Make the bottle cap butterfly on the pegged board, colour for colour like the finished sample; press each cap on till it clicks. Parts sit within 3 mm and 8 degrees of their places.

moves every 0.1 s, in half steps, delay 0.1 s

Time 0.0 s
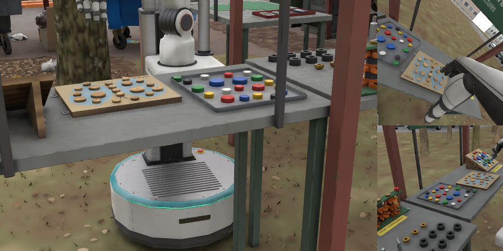C521 R422563687500600500527500404136t521485675i530648677m506649678r482650673l460647646e481499791

hold
Ri499500500m500498500
Ri497500500m500473498r500485502l500497502
Ri494500500m501437479r501441491l502469509
Ri493500499m502424446r502417458l509424494
Rm503448440r503433425l510416454
Rm502480459r502471437l506449436
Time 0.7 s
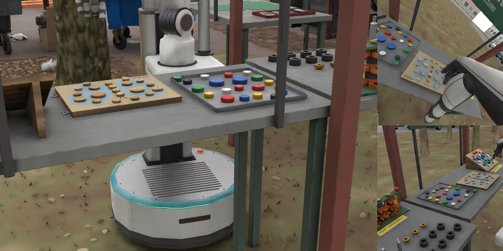C521 R422563687500600500527500404103t521484675i523645677m507571637r484571644l467584648e481499791

Rm501496485l501487453
Rm500499491r501500493l500501482
Ri500501500r500500497l501501493
R510502499500502500500t500506501i500496500l501501495
R527508494500504500500t500511501i500490500
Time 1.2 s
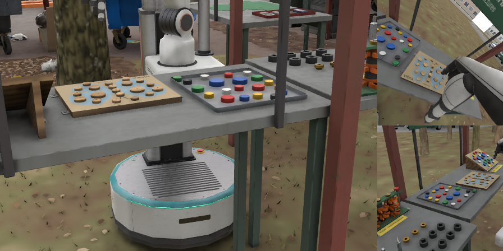C521 R422563687500600500527500404097t521485675i522643678m509562606r486557595l470555587e481498792

R547516490500506500500t500514501i500488500
R565524488500512500500t500513500i500489500
R580528485500514500500t500512500i500488500
R584530483498514500500t500512500i500489500
R588534481498516500500t500512500i500489500
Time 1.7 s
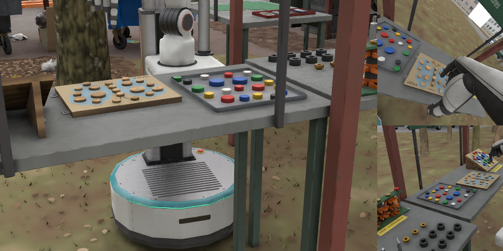C521 R438569684500600501518501402066t522506677i522623678m509562606r486557594l470555585e488499800

R590536480498516500500t500511500i500488500
R590536480498514500500t500510500i500488500
R590538482498514500500t500510500i500488500
R586538481498514500500t500510500i500488500
R584540481498516500500t500510500i500494500
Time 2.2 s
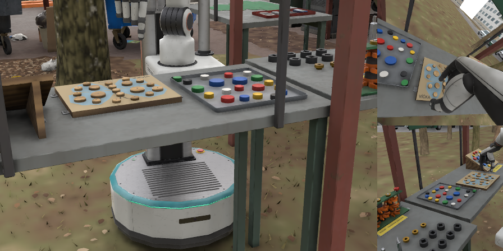C521 R463579678499600501503501400039t522523677i522604678m509562606r486557594l470555585e488500808

R586546481500516500500t500510500i499494500
R584548483498514500500t500499500i499498500
R580552483498514498500t500511498i501484497m500500498r500501498l501501498
R576556482498514498500t500502500i500497500m500501500r500501500l501500500
R565558486498514498500t500504500m500500501l500500501
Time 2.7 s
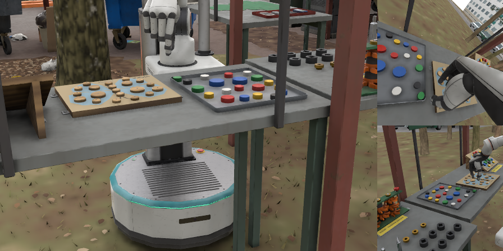C521 R485593673499600501488501401019t522535676i522591677m509561604r486557593l470556584e483499804

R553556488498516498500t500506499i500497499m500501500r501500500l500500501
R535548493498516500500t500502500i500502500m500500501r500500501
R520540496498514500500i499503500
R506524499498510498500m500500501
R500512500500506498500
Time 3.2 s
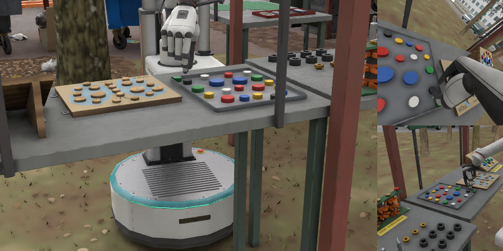C521 R496606670499600500475500403019t521538676i522595678m509562606r486557594l470556585e484498796

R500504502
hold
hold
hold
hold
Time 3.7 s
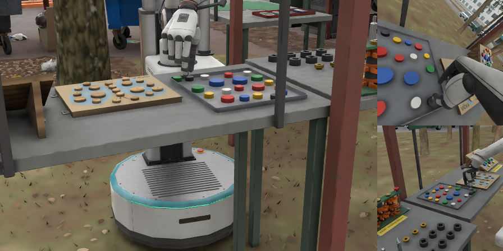C521 R497607670500600500473500404020t521537676i521596678m509562606r486557594l470556585e484498795

hold
R498498502
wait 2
R500496500
R500486496500502500500
R505474486
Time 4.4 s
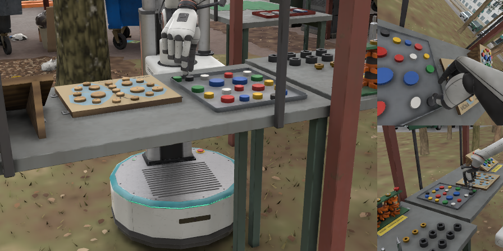C521 R496606670500600500473500404020t521537676i521596678m509562606r486557594l470556585e484498796

R515474463
R525482442500502500500
R528494432
R530498428
R530498428498502500500i500501500m499500499
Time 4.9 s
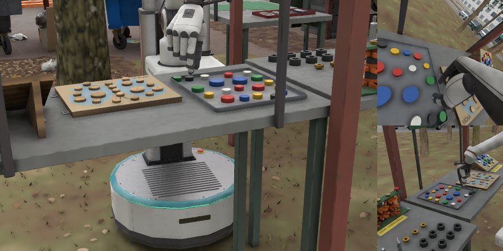C521 R503602655500600501472501404020t521537676i521596678m509562606r486557594l470556585e487499781

R528498432
R528498430498502500500
R530502430
R528508436
R523516446496502500500i501500500
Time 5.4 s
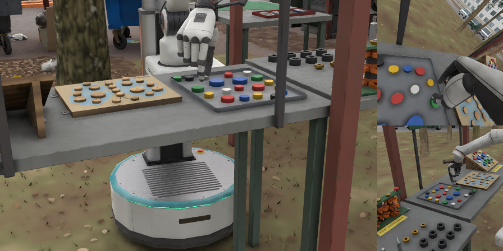C521 R511603636500600501470501405021t521537676i522596678m508562605r486557594l470556585e492505763

R513520467
R503520488
R500512498498502500500
R498506502i499500500
hold
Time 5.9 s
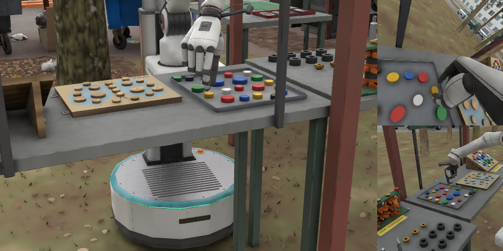C521 R513608631499600501468500405020t521537676i523596678m508562605r486557594l470556585e494507757

hold
hold
R500500502
R500502502
R500510500
R500520500
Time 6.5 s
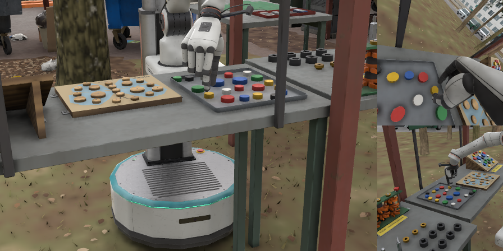C521 R513608631499600500468500405020t521537676i523596678m508562605r486557594l470556585e494507757

R498524500
R498520500t500502500i500499500m499500500
R498514502t500504500i500496500
R500508502
R500502502t500503500i500496500
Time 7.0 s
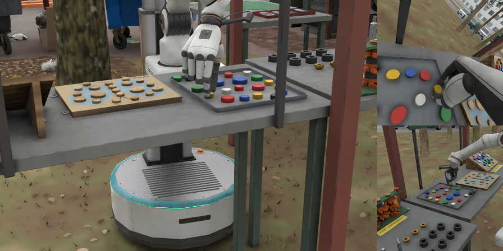C521 R513614631499600500468500405017t522540676i523594678m507562605r486557594l470556585e495508755

Rt500503500i501496500
Rt500503500i501496500
Rt500503500i500496500
Rt500501500i499498499r500500499
R498496502t500504499i499496498m501500496r500500496l501500496
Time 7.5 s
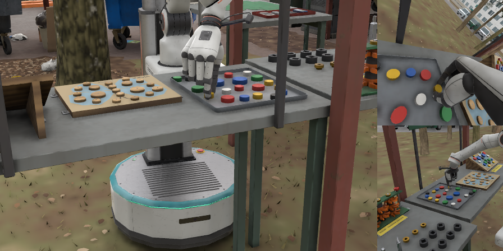C521 R513614631499600500468500405012t522543677i524590679m507562605r486557594l470556585e495508755

R498482502500502498500
R496466504500506498500t500506499i500495499m501500495r500500496l501501496
R485448511500508500500t500507499i500494499m500500496r500500496l501501496
R468442519500510500500m501500496r500500496
R443450533500510500500m501500496r500501496l500501497
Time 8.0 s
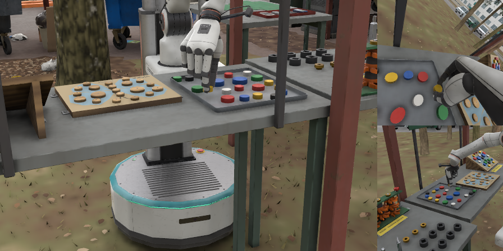C521 R511606632500600500464500407011t521543677i523590678m509562599r486557588l470557579e493506760

R424470546500510500500t500507498i500493498m500500496r500501496l500501497
R413484551500510500500m500500496r500501496l500501497
R411494551502510502500m500500496r500501496l500501497
R411498553502512502500m500500496
R411498553500512500500m500501497r499502498l500501498
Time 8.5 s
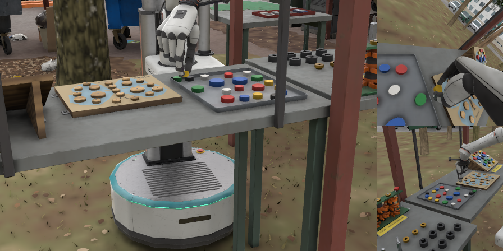C521 R489600644500600500455500411011t521543677i522589678m509563592r486558582l469558574e486501774

R411498553502512500500
R411500553502510502500
R411500553502510502500m500501499r500502499
R411500553502512502500
R411502553502512502500
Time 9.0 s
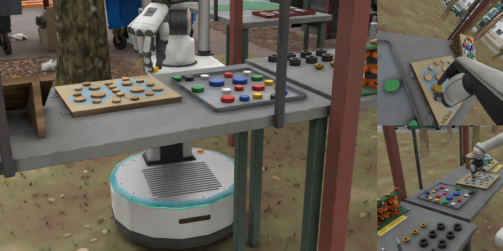C521 R465600659501600500446500416012t521543677i522589678m509564590r486561580l469559572e483499787

R415506551502510502500
R426514544500510502500
R443520533500512502500
R468524517502512502500
R487524509502510502500
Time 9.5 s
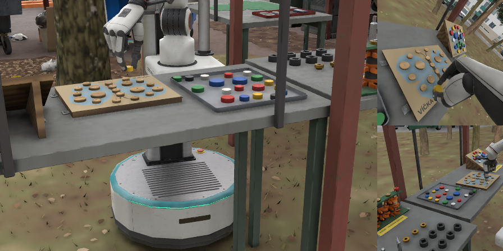C521 R446604670501600499437500422012t521543677i522589678m509564589r486561580l469559572e483498791

R498518502502508502500
R500508500
hold
hold
hold
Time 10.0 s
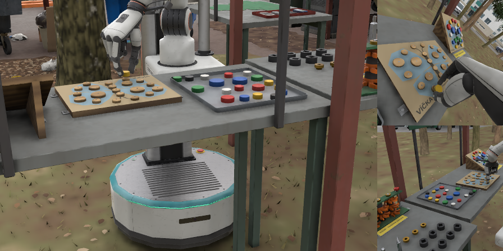C521 R445607670500600500434500425012t521543677i522589678m509564589r486561580l469559572e483499790

R501498494
R501500490
R501504492t499508498
R502508498
R502510500
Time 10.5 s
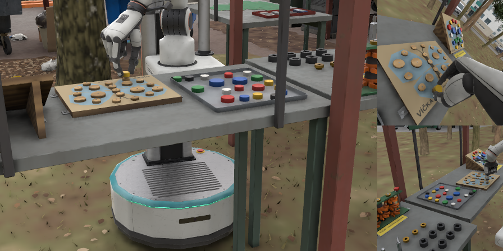C521 R445608669500600501434500425012t520543676i522589678m509564589r486561580l469559572e482499788

R500512502t500506499i501495499
R500512502t500502500i500498500
R500508500t501499500i500501500
Ri500501500
Rt500498500i500502500
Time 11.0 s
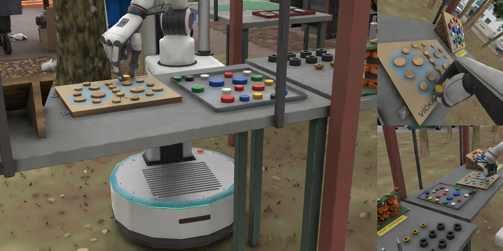C521 R445611669500600500434500425014t520542677i522591678m509564589r486561580l469559572e482499787

R500490502t500498500i500502500
R504478502t500496500i500504500
R520464506i500503500m500498504r500498503l501498503
R541460510t501498500i500501500m500499505r500496505l500499505
R567470514t501498500i500501500m499499508r500497509l501497505
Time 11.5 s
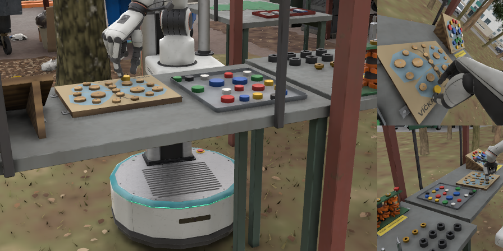C521 R448605669500600500434500425020t520538677i522595678m509563592r486560582l469558574e483498791

R587484519t501499500m500497507l501498506
R595494520m500497507l500500504
R597498520m500499505r500500503l500501504
R595500520r500500503l501500502
R596502522m500501503r500500503l501499503
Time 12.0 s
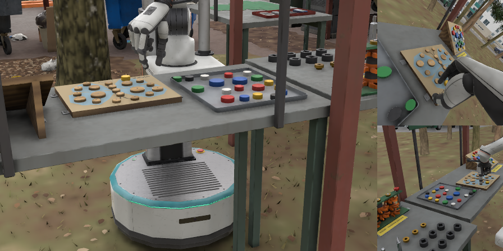C521 R472602674499600499434499425020t521537677i522596678m509560602r486557591l469557582e483499799

R594502522r500500502
R597502520m500501502
R595502520m499501502r500500501
R593504520
R583512517
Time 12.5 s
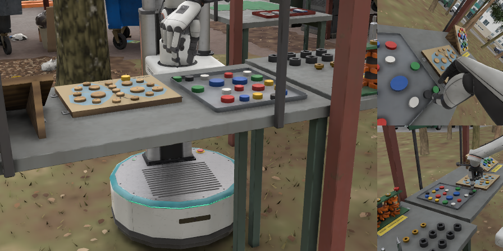C521 R498602680499600499434499425020t521537677i522596678m509561605r486557594l470556584e483498797

R565518514
R541522510
R518522504
R504518500
R500508500500500498500
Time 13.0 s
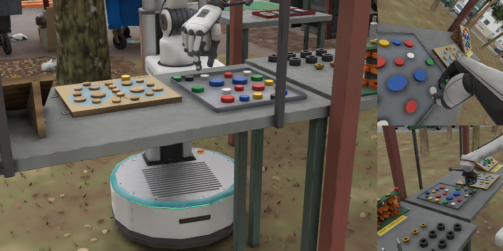C521 R511607683499600500434500425020t521537677i522596678m509561605r486557594l470556584e485498793

hold
R498500502
hold
hold
R500510500
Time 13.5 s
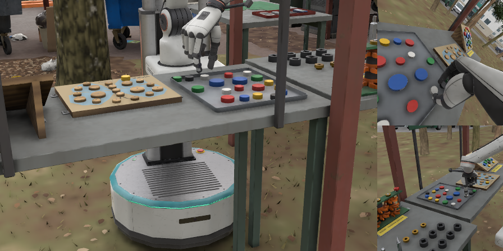C521 R511608683500600500434500425020t521537677i522596678m509561605r486557594l470556584e485498793

R502522500
R502528500
R500524500t500503500i499497500
R498514500t500505500i499495500
R498508500t500505500i500494500
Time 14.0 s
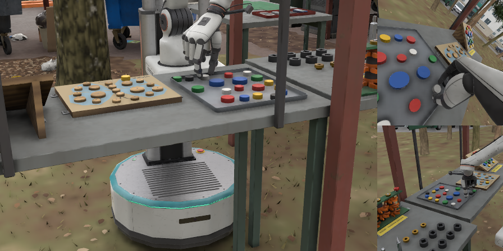C521 R511613683500600500434500425018t521539677i522595678m509561605r486557594l470556584e486499790

Rt500505500i500494500
Rt500504500i500493500
R500500502t500501499i500497499
Rt501505499i501494498m500501498r500500498l500500498
Rt501508498i501493497m500499495r500500496l501500496
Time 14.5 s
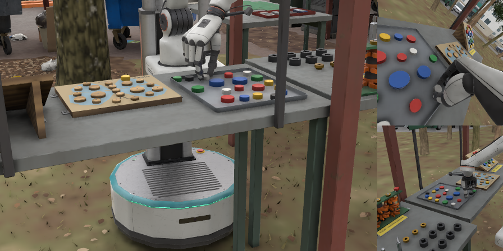C521 R511614682500600500434500425012t521542677i522590679m509561605r486557594l470556584e487499789

R498496500m500500495r500500496l501501496
R498484500500502500500t501509498i501493498m500500495r500500496l501501496
R496468500500504500500m500500495r500500496l501501497
R487450491500506500500m500500496r500501496l501501497
R472440478500506500500m500500496r500501496l500501497
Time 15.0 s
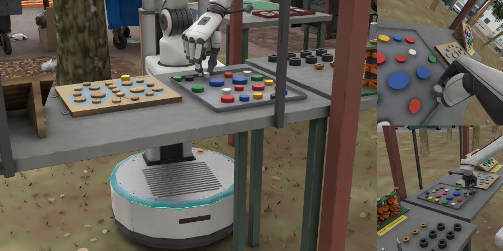C521 R511610682500600500432500426011t522543677i522589678m509562597r486557587l470557578e485498791

R451452460500506500500m500500496r499501496l500501497
R434470446500508500500m500500496r499501496l500501497
R427484440500508500500m500500496r499501497l500501497
R427492438498508500500
R427498440498508502500m500501497r500502498
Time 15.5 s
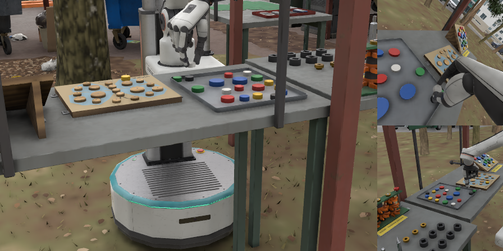C521 R495600669501600501427501431011t522543677i522589678m509562591r486558581l469559573e486499786

R427500440498508502500
R427500438498508502500
R427500440498506502500
R425498437498506502500
R427498440498508502500
